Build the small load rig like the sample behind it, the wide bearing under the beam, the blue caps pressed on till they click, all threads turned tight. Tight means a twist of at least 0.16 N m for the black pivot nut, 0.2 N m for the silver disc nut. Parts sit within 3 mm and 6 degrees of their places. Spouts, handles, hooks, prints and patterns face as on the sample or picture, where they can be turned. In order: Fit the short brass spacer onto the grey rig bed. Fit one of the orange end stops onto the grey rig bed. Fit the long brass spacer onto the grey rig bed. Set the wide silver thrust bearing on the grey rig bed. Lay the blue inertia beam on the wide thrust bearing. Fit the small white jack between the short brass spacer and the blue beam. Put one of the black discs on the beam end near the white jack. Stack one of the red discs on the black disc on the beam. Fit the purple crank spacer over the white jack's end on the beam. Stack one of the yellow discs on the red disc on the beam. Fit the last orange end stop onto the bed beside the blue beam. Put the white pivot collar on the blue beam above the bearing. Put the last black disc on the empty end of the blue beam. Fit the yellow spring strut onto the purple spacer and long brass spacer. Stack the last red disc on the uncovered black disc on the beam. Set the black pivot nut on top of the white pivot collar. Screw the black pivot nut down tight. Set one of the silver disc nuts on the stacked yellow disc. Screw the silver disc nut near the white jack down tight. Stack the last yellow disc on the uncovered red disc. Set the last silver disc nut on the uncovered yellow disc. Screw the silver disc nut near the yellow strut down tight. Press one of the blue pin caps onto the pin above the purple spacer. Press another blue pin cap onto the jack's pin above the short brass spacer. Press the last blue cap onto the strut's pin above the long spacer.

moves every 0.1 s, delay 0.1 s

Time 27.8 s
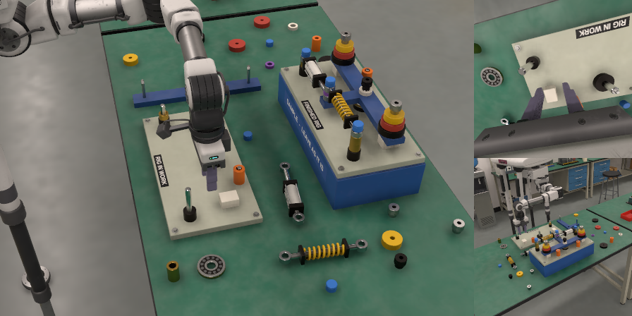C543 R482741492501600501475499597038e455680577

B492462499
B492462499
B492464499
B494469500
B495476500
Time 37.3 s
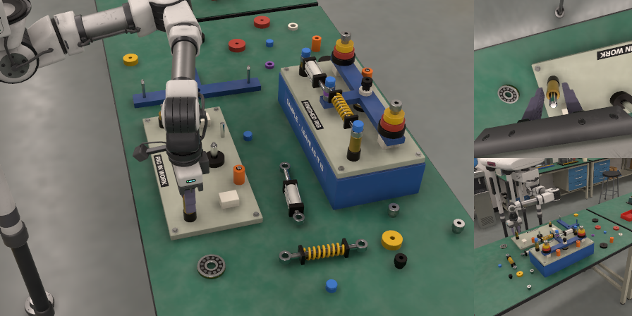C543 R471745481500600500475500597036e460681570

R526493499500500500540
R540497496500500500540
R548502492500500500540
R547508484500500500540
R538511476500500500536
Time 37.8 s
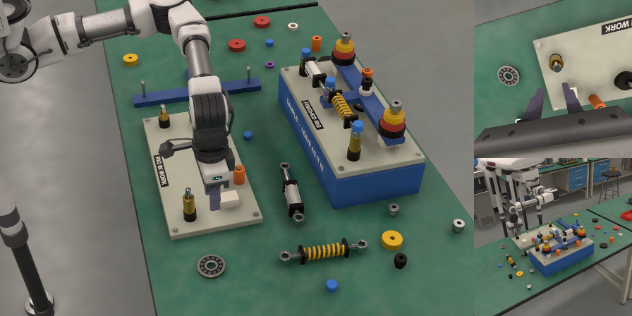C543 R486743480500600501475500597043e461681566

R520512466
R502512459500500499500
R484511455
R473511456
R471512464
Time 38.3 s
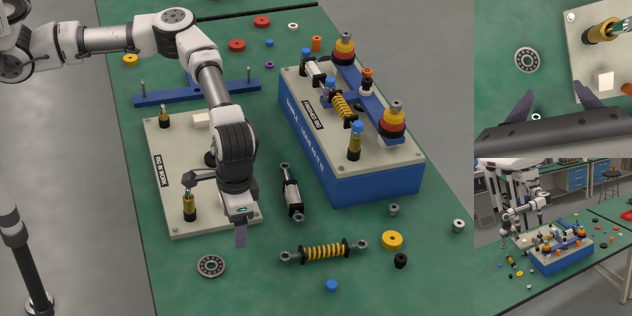C543 R493748463500600501475499597079e464685547

R475513474
R484512485
R492509492
R498505498
hold
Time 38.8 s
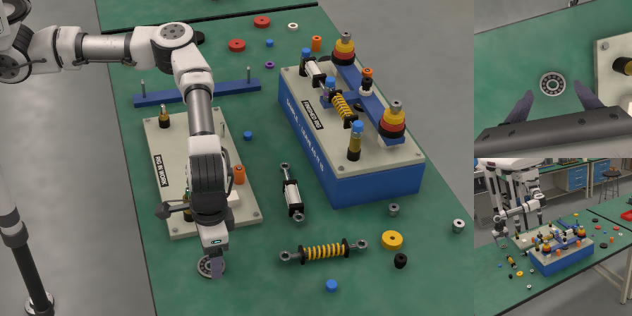C543 R483754451501600501475499597079e464687538

R500500500
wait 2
R500503500
R500506500500500500490
R500510500
R500512501500500500478
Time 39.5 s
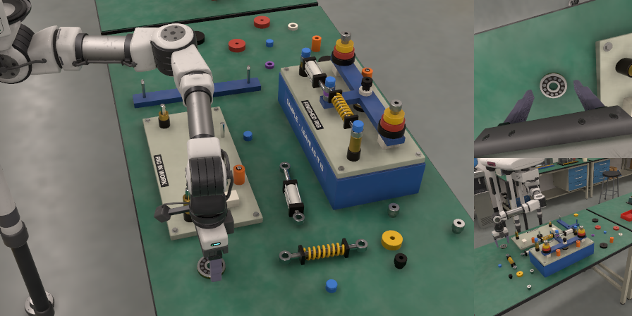C543 R483755451501600501475500597079e464688538

R500510501
R500507500
hold
hold
hold
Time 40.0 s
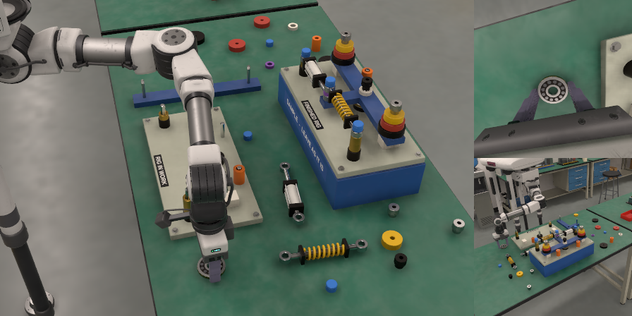C543 R483760451501600501475500597057e464690538

R500500500500500500490
R500500500500500500490
R500500500500500500490
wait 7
R500496500
R501491502
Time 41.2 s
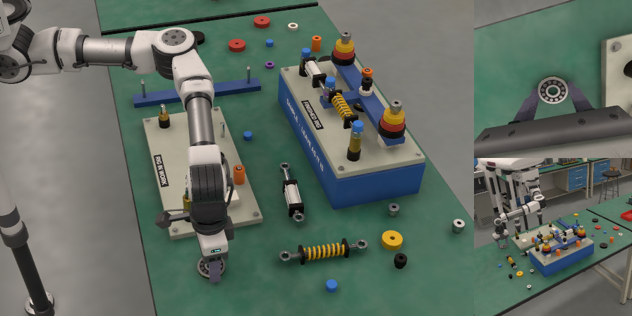C543 R483760451501600501475499597056e464690538

R504483508
R508476516
R514471527
R518470537
R519472545
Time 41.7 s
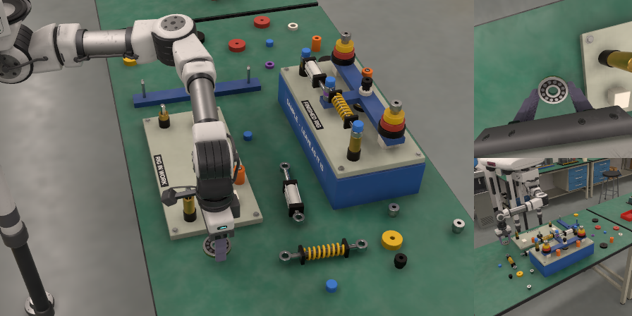C543 R487749459501600500475500597056e464686544

R517474550
R513477552e492492546
R510479555
R504483556
R500486557
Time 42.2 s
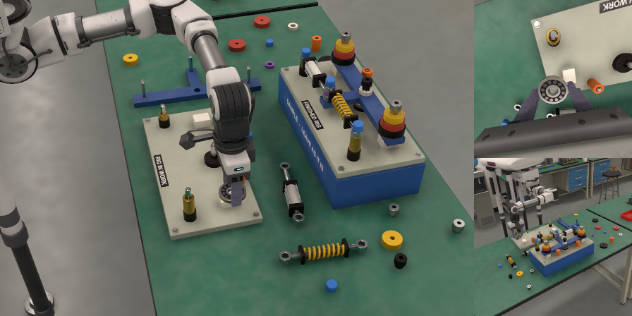C543 R494737485501600500475500597056e461680566

R493491557
R489494557
R484498556
R481502553
R481507543
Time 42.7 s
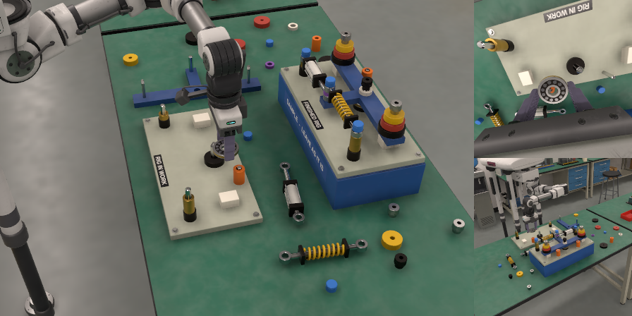C543 R489734514501600500475500597056e450677591

R483511533
R489512520
R495509510
R499505503
hold
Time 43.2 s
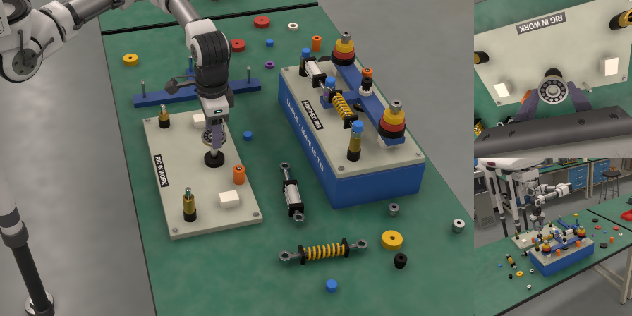C543 R483739526500600500475500597056e440680605

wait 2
R500501500
R500503500
R499506500
R499509500
R500514500
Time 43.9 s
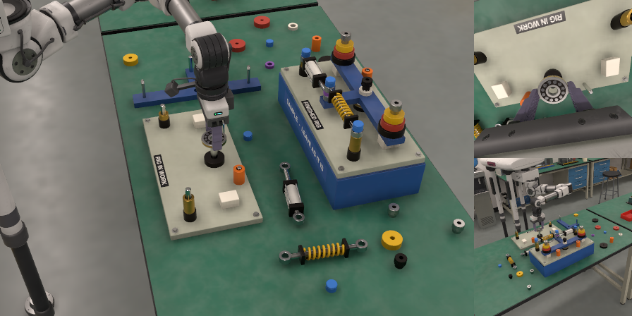C543 R483740526500600501475499597056e440681605

R500519500
R500522500
R500522500
R500516500
R500510500
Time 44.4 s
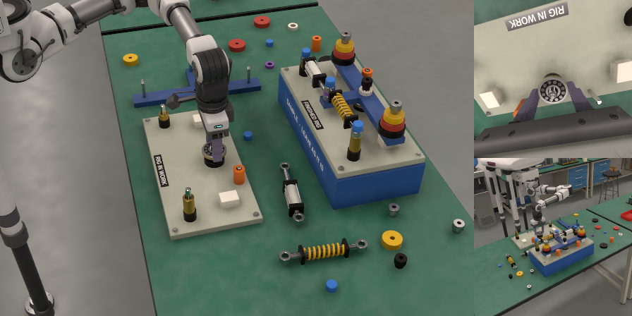C543 R482750526500600501475499597056e441685605

hold
hold
hold
R500501500500500500513
hold
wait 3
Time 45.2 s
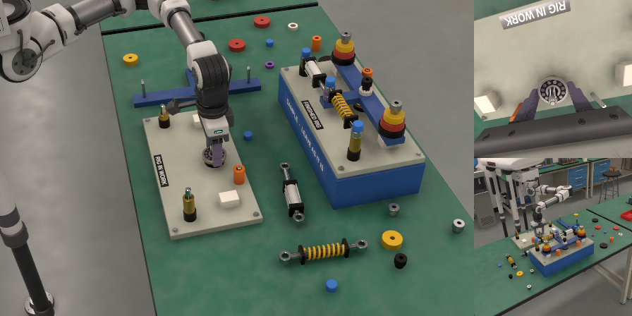C543 R482752526500600501475500597058e441686605

hold
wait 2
R500495500
R500489500500499500500
R499480501500497500500
R499473505500494500483
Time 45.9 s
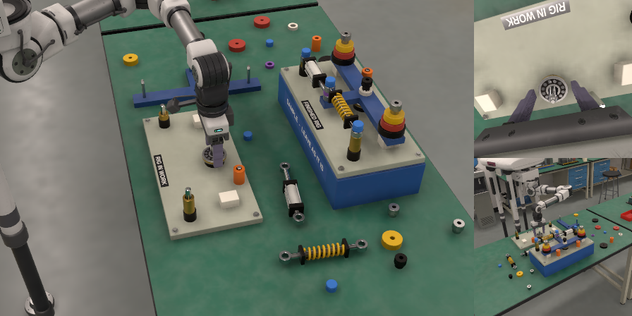C543 R482750526500600500475500597069e441685605

R497467513500489500500
R496467523500484500500
R493473536500478500500
R491480547500474500500
R490486554500472501500
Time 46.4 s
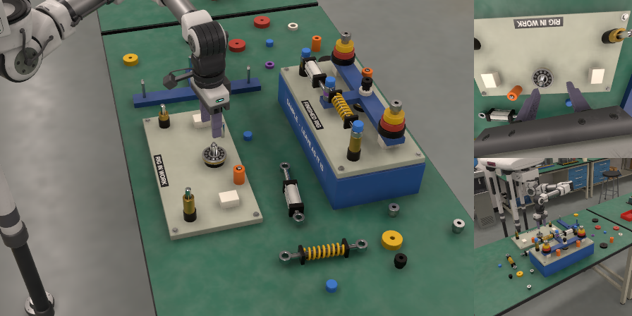C543 R481736535501600500454500589052e433677611

R490491556500471501500
R489497556500471500500
R489502557500471500500
R489507557500471500500
R490512556501470501500
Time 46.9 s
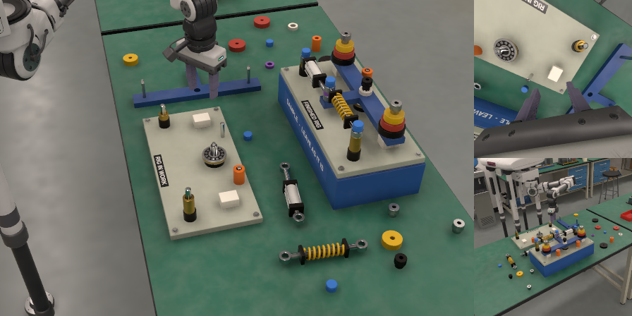C543 R475732563500600500417500555052e411675625

R490517555501470500500e461509514
R490521553500471500500
R490525551500472500500
R491527547500473500500
R493528539501477500500
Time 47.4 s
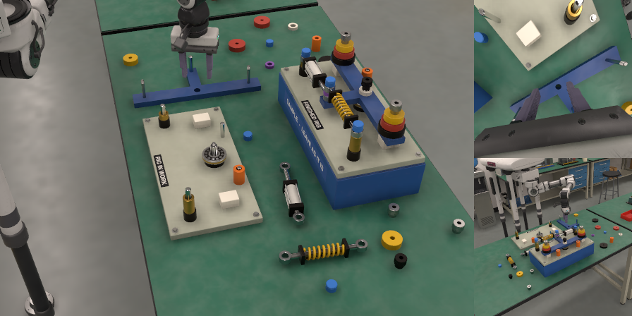C543 R470741590500600500400500507052e391679632

R495526529501482500500
R497519517500489500500
R499512509500494500500
R500506503
R500502500
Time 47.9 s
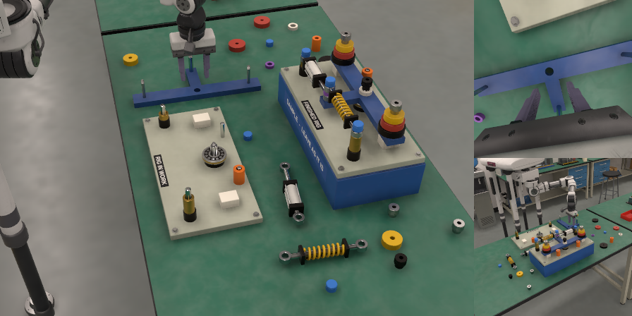C543 R467752603500600500402500479052e384684634

hold
hold
hold
R500504500
R500508500500500500490
R500513500
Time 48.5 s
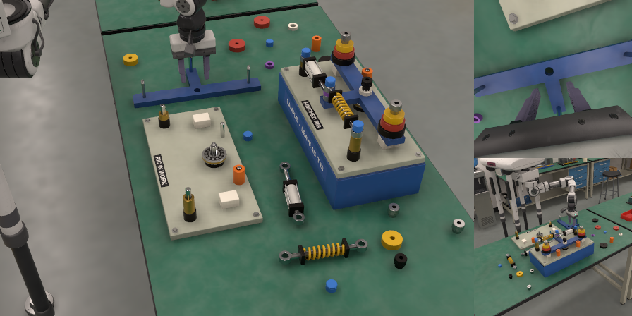C543 R467753603500600501402500479052e384684634

R500515499500500500478
R500513499
R500509500
hold
hold
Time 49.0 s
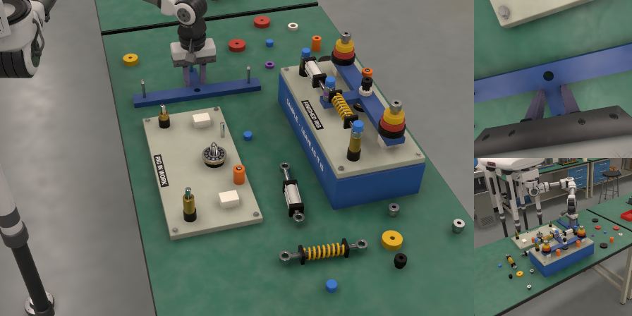C543 R467759603500600501402500479030e384687634

R500500500
R500500500500500500470
hold
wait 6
R500496500
R500492499500499500500
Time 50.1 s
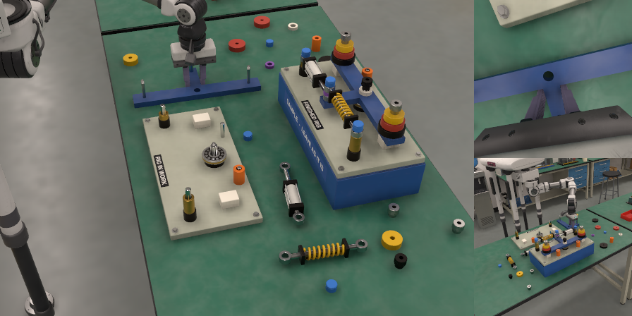C543 R467759603500600501402500479030e384688634

R500481498500497500500
R500471494500494499500
R501459488500490499500
R502455480499485500500
R503453471499480500500
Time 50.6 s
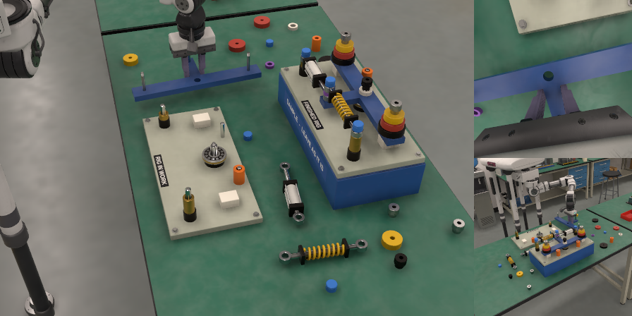C543 R468747600500600501405500468030e385682634

R504456464499476499500
R504459459500474499500
R504462456500474500500e524476489
R504466452500474500500e526476487
R504470450499474500500e527478486
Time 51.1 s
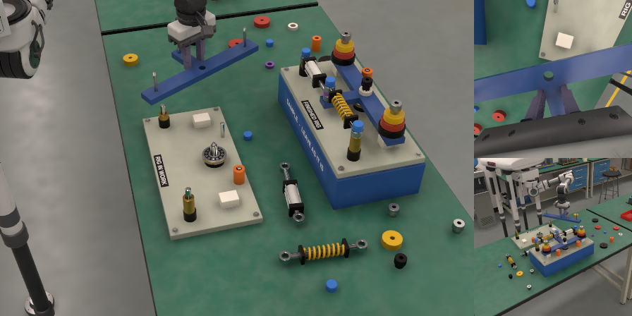C543 R470727581499600501428500430030e393669629

R504477448499474499500e532491487
R505484447499474499500e536495485
R505494446499474499500e540501483
R505501445500474500500e542502481
R504509446500474500500
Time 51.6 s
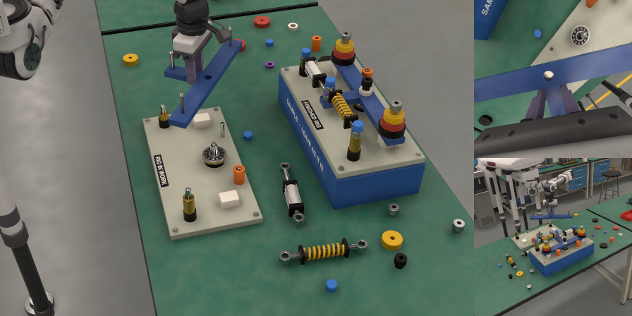C543 R472720554500600501468501405030e410663622

R505516447499474499500
R504523451499475499500e536499473
R504527456500476499500e537515477
R503528466500480499500e532522481
R502525475499484499500
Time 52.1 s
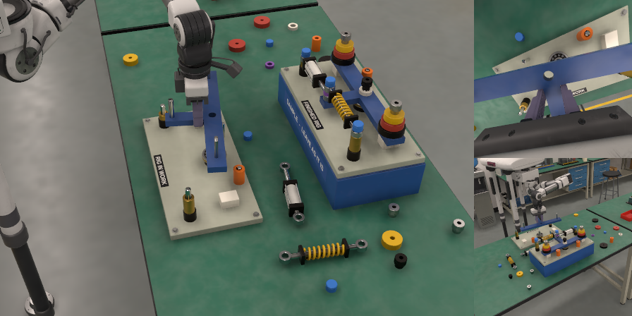C543 R474731529500600501512501401030e430664609

R501517486499490499500
R501510493
R501503498500499500500
hold
hold
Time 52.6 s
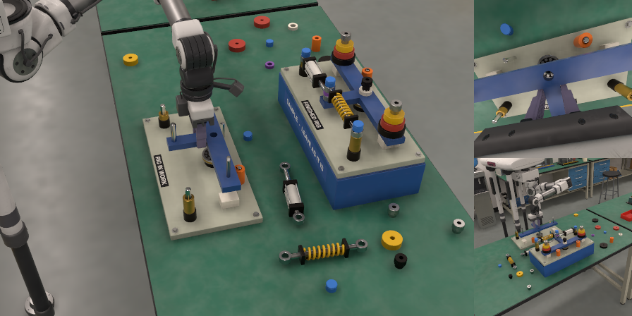C543 R475739524499600500524500403030e437669605

R499497500501500499500
hold
R500498500
R500498501500500499500
R500499501
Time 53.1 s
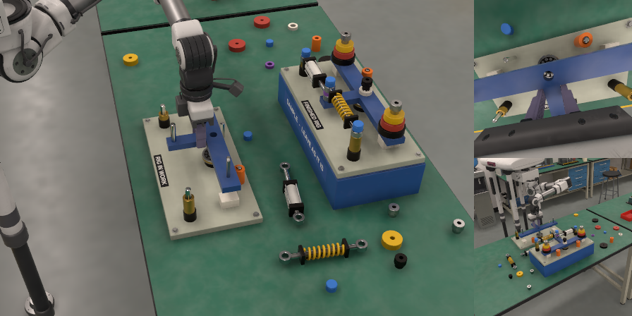C543 R475739524500600501524501403030e437669604

R500501500
R500504500
R500508500
R500512500
R500515499
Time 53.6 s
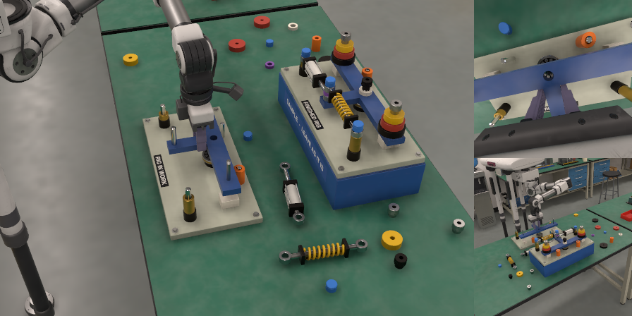C543 R475742524500600501525501403030e438670604

R500516500
R500514500
R500508500
R500502500
R500499500
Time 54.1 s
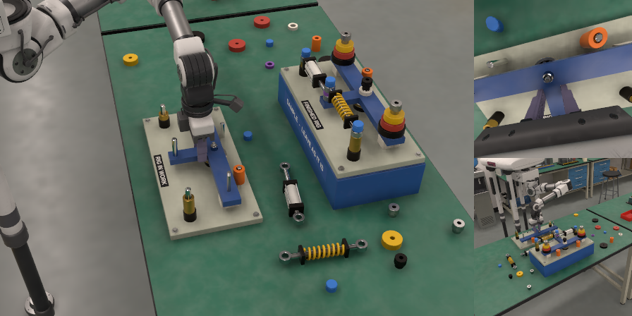C543 R475749524500600501524501403030e439674604

hold
hold
R500501500500500501512
hold
hold
hold
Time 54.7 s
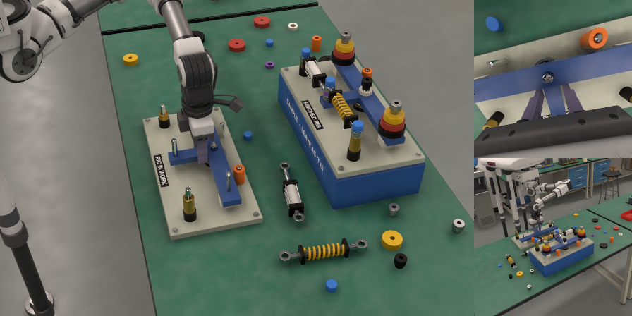C543 R475750524500600501525501403042e439674604

R499500500500500500500
hold
hold
hold
R500495500
R500488500501499500500
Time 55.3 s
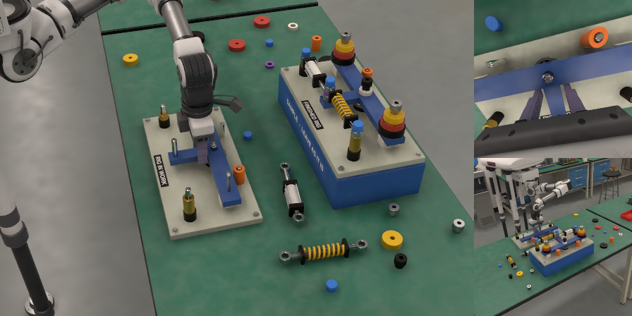C543 R475750524500600501525501403042e439674604

R500476501501497500500
R501465501502495500508
R504458501503493498500
R510456501505490496500e498475490
R521459502507485495500e507488486
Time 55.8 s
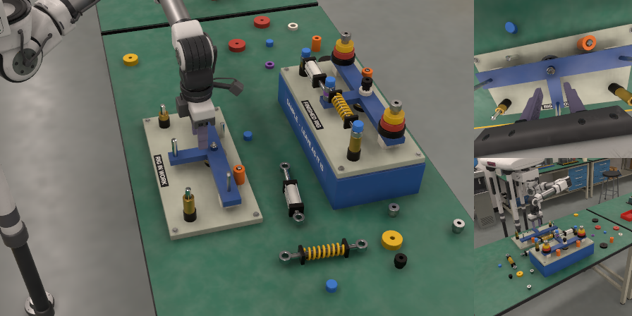C543 R475737524501600503531503405042e437666603

R533463502508480495500e513490479
R544470500509475496500
R550475496509473495500
R553482489509472495500
R552489483509471495500
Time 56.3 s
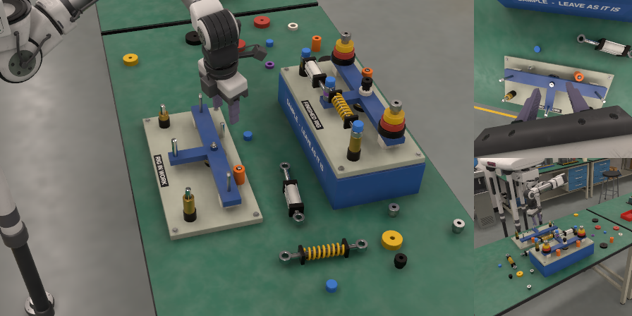C543 R493719524505598519563511423050e444658590

R549497476508470495500
R545504469507471494500
R540513463506471493500
R535520460506471493500
R528527461505472493500
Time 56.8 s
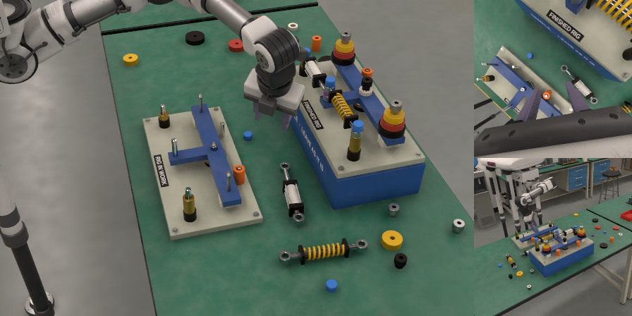C543 R516717512500595533593512466050e457660560

R521533465504475493500
R514540476503481493500
R508544486503486493500
R504545494502490495500
R501541498500493498500
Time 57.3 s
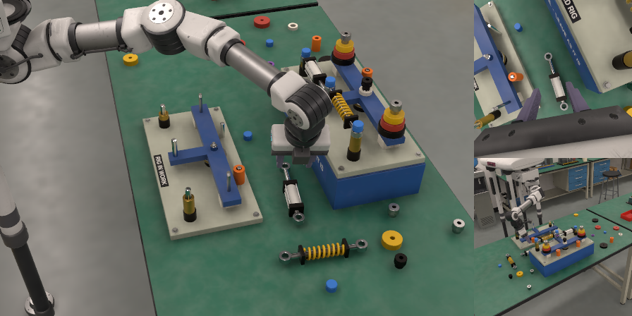C543 R526734497497592538600502505050e462674535

R500530500
R500518501500498500500
R500508500
hold
hold
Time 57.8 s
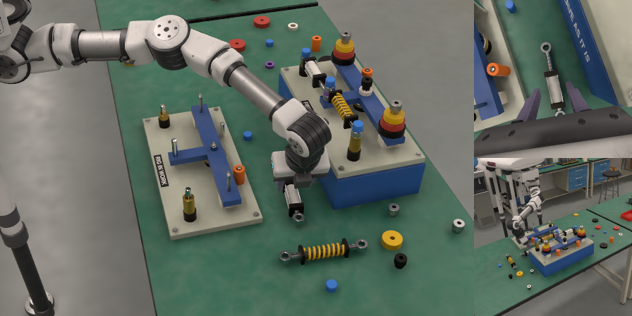C543 R526747497495592538599500512050e463681534

hold
R500502500
R500506501
R501510501
R501513501
R500515500
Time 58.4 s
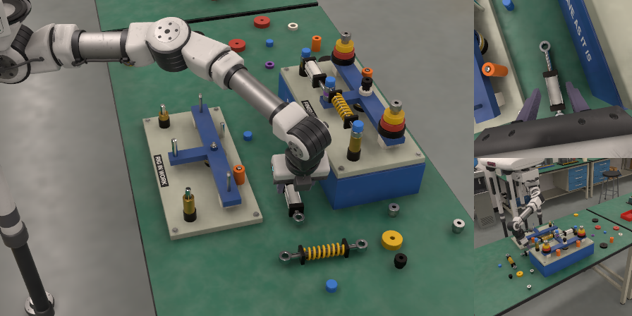C543 R526750497496592538599500512050e463682534

R500515500500500500490
R500514500
R500513500500500500478
R500510500
R501506500
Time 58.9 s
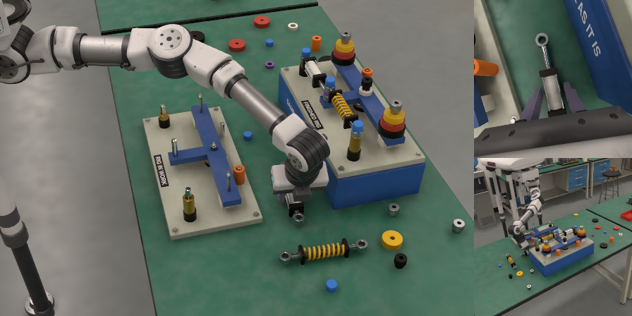C543 R526757497495592538599500512035e463686533

R501503500
R500501500
hold
R500500500500500500472
hold
hold
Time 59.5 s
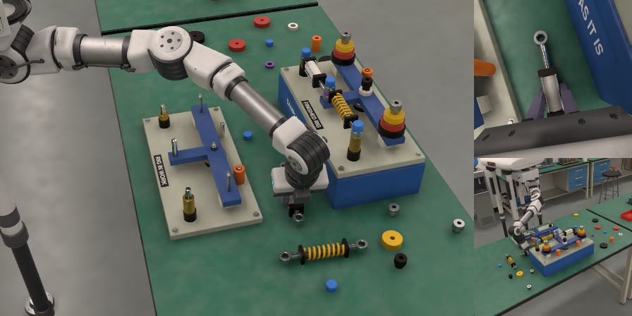C543 R527758497495592538599500512028e463687533

hold
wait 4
R500496500
R500492500500501500500
R499482501500504499500
R497474502500508499500
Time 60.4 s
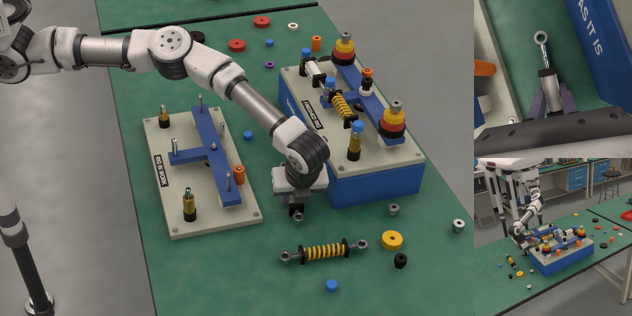C543 R527757497495592538599500511027e463686533

R493467505500515500500
R489466508500521501500
R484468513500527500500
R480471516500531500500e490463544
R478474517500533501500e486464545
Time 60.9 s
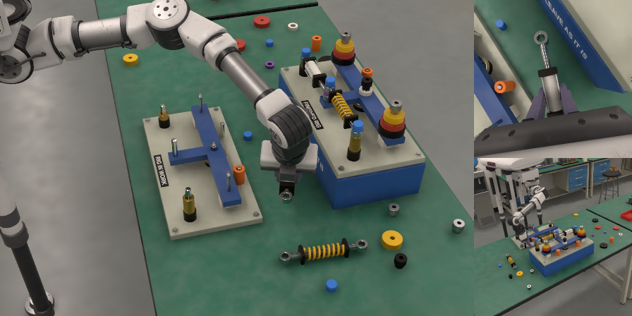C543 R522743500507592538598500482027e462673546

R477476517500534501500e485475547
R475478517500534501500e485490552
R474479518500534500500e485502554
R474480518500533500500e482501552
R473483518501533500500e480505550
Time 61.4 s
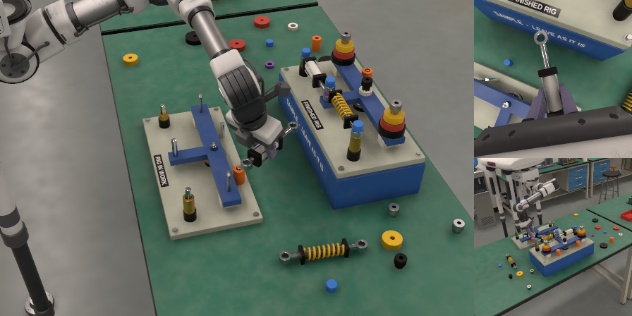C543 R510732509526593527571500430027e455663572

R472484518501533500500e478509549
R472485519500534501500
R472485519500534501500
R471488519500534500500
R469493519500533500500
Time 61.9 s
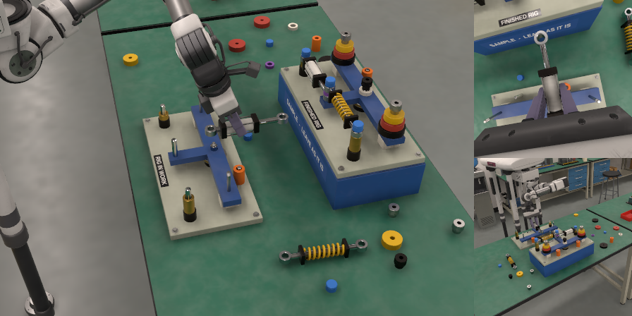C543 R496724518537593508520501402027e442666597

R468496520500533500500
R468498520500534501500
R467499520500534501500e458514536
R467501520500534500500e457517532
R467502520500534500500
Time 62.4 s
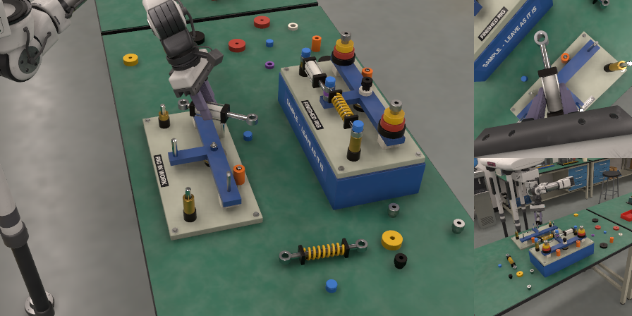C543 R480722528534593486461501408027e423672618

R467506520500534501500
R468508520500533501500
R468512519500533500500
R470514518500532500500
R475516516500527501500
